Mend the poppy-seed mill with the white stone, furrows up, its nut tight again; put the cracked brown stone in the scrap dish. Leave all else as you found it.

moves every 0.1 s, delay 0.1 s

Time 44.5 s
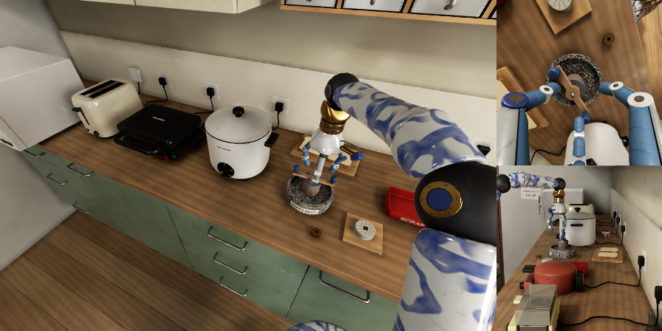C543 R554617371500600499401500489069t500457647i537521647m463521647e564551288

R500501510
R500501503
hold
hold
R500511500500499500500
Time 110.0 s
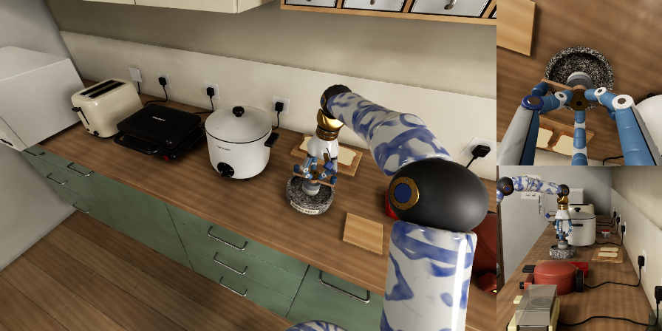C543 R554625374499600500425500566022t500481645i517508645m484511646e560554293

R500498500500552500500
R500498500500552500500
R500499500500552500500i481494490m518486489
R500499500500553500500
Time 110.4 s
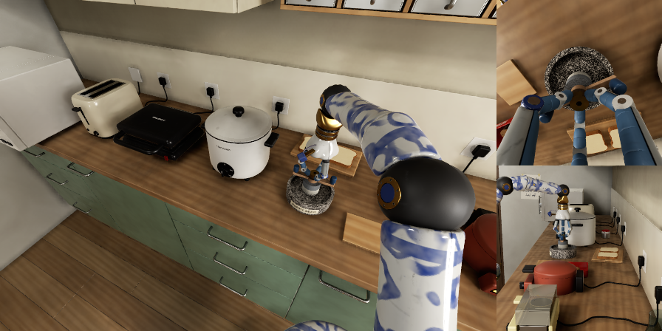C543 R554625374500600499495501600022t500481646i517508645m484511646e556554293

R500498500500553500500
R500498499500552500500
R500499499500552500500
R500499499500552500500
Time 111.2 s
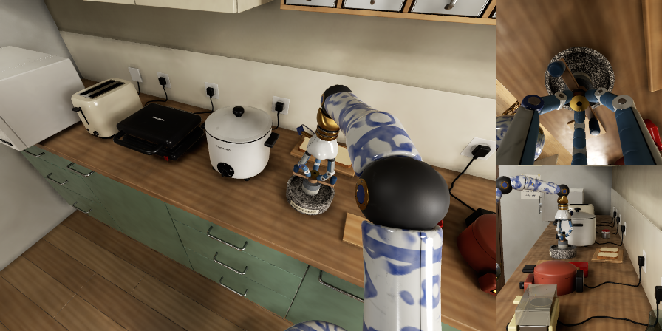C543 R554625375499600500600501502022t500481645i517509645m483510646e549553293

R500498499499552500500
R500499499500553500500
R499499499500553499500
R499499499500551500500
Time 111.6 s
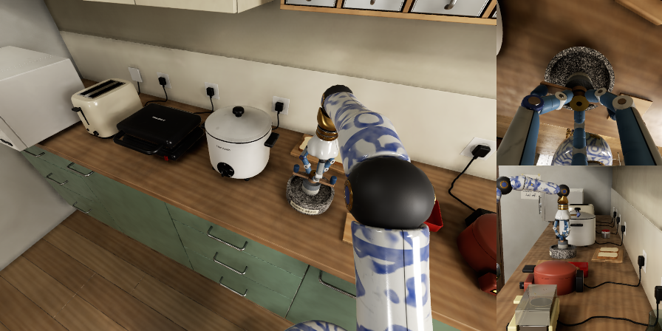C543 R554625375499600500571500430022t500481646i517509645m483510646e545554294

R499499499500542500500
R499498499500531500500
R499498499499517500500
hold
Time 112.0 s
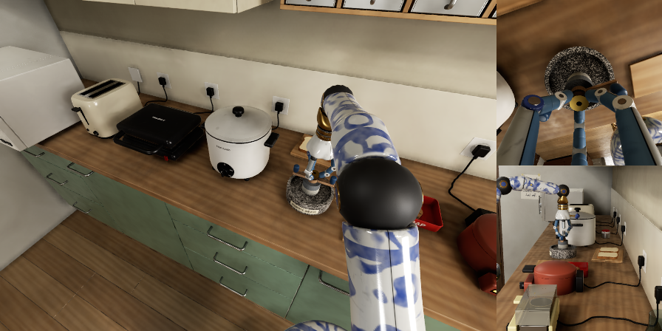C543 R554625374500600500522500402022t500481646i517509645m483510646e542554294

R499499499500500500500
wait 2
Rt500511495i485495492m514489491
R500498500t500504499i495499498m505496498
R500497500t500499500i501500500m499500500
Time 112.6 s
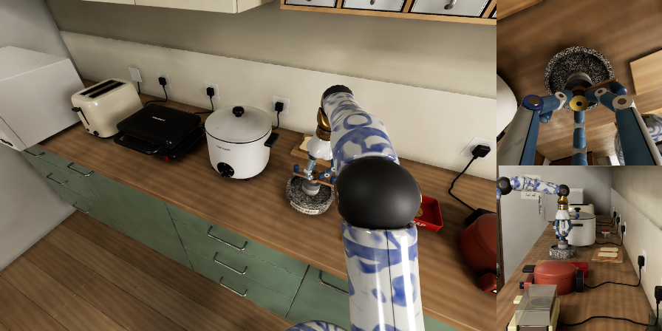C543 R554626375500600500520500402022t500481646i517509645m483510646e541554294

R500497500500497500500t500499500i501501500m499500500
R500497499500491500500t500498500i501501500m499500500
R500498499500482500500t500498500i501501500m499501500
R500499499500467500500t500494500i505503500m495503500
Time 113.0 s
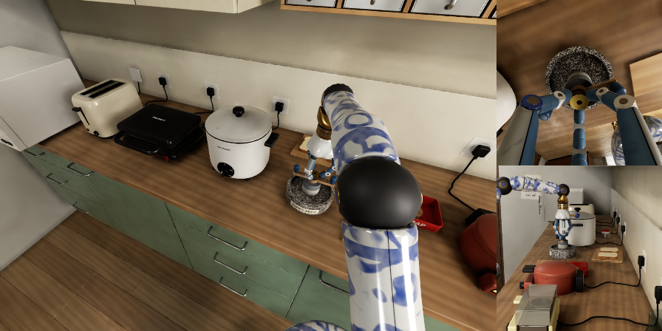C543 R554625375500600500526500404027t500478646i519510646m481511647e542554294

R500499500500454500500t500493500i505503500
R500499500500448500500t500495500i505503501m495503500
R501499499500447500500
R501499499500447500500
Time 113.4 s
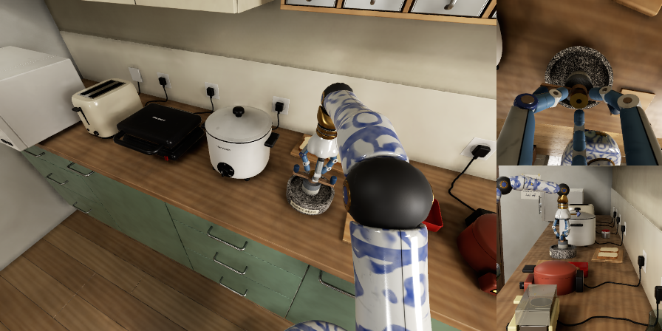C543 R554624375500600499578500438039t500471646i523513646m476514647e545554294

R500499500500447501500i501501500
R500498500500446501500
R501498499501446500500
R500499499501447500500
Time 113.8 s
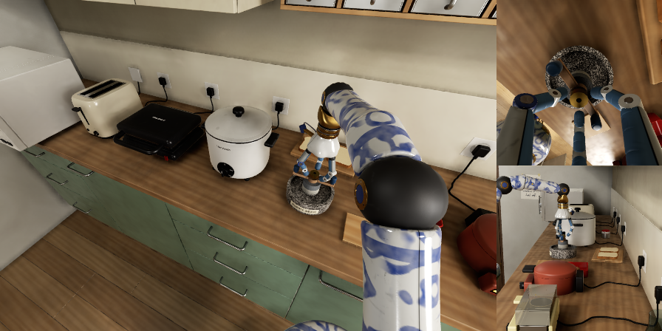C543 R554624374499600499599501515042t500471646i525514647m475515647e549553293

R500500500500447500500
R500500500499447500500
R500500500500447500500
R500500500500447500500
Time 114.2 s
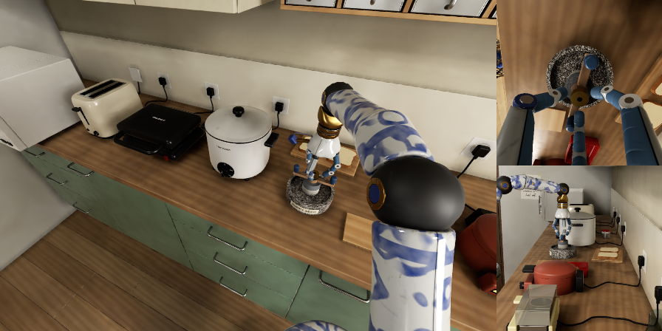C543 R554623374500600500558501582042t500471646i525514646m475515647e553553293

R500500500500447500500
R500500500500447500500
R500500500500447500500
R500500500500447500500
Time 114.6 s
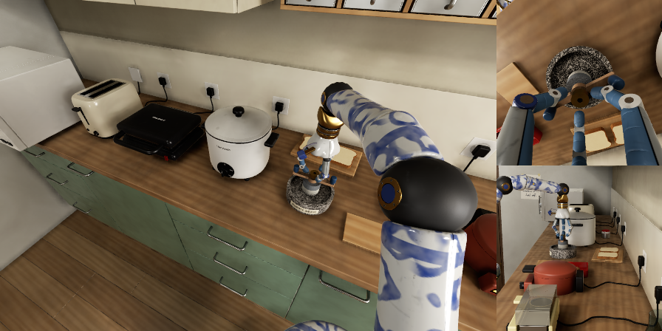C543 R554624374500600500480500598042t500471646i525514646m475515647e556553293

R500500500500446500500
R500500499499447500500
R500500499499447500500
R499500500500447500500
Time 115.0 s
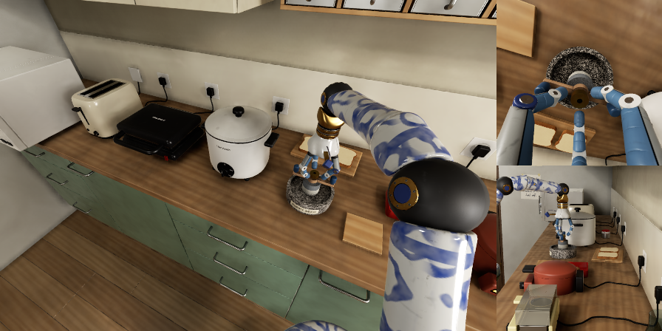C543 R554624374500600500415500553042t500471646i525514646m475515647e560554293

R500500500500447500500
R500500500500447500500
R500500500500447501500
R500500500500446501500
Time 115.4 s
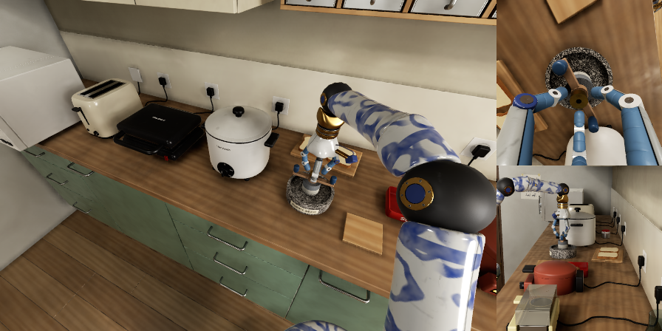C543 R554624374500600500403500475042t500471646i525514646m475515647e564555293

R500501500500448500500
R500501500500457500500
R500501500500468500500
R500500500500483500500
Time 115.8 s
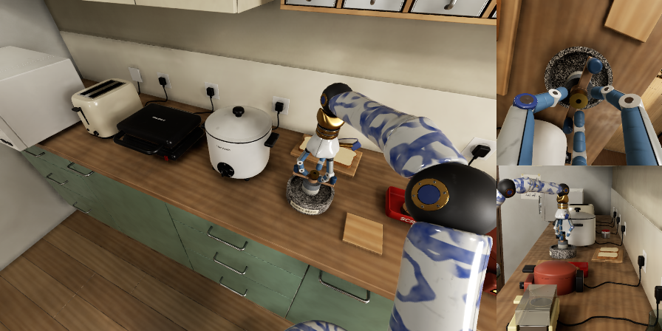C543 R554624374499600499447499415042t500471646i525514646m475515647e568556294

R500500500500495500500
hold
hold
R500501500t500505500i495497500m505497500
Rt500510500i491495500m509494500
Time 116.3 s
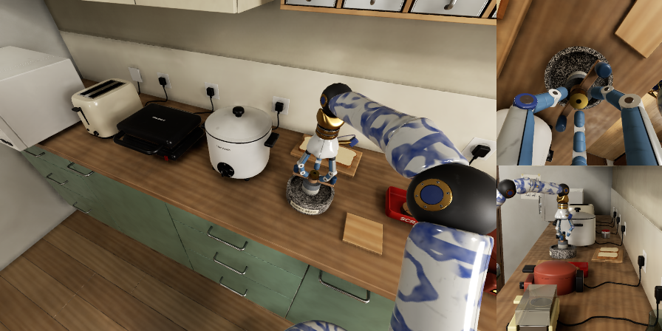C543 R554624374499600499461499408042t500471646i525514646m475515647e568557294

R500501499500501500500t500505498i492496497m508495497
R500502499t500501500i499499500m501499500
R500501499500501500500i498499500m500501500
R500500500500503500500t500510497i489494496m511494496
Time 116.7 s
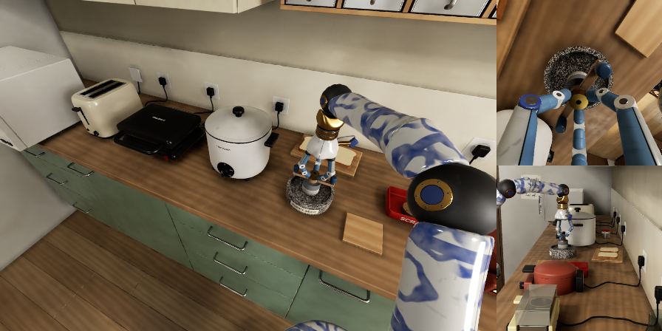C543 R554625374499600500460499409027t500477646i518510645m481510646e568557294

R500500500500511500500t500519492i478487487m523487487
R500500500500522500500
R500499500500537500500i480489488
R500499499500549500500m519488488
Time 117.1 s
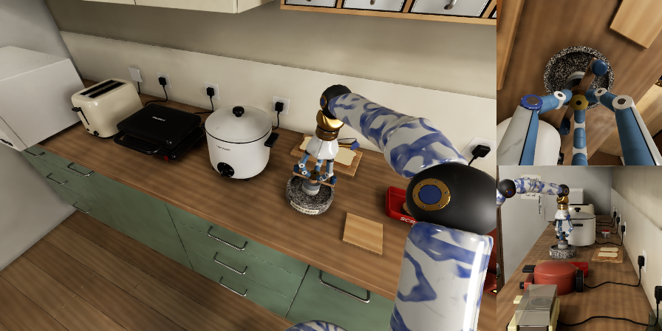C543 R554625374499600500444499417023t500479646i516509645m484510645e567556294

R500499499500553500500t500517491i479489487m520487487
R500499500500554500500t500520490i476488485m523485485
R501499500500555500500t500522488i473487482m526483482
R500499499500555499500t500523488i472486481m527482481
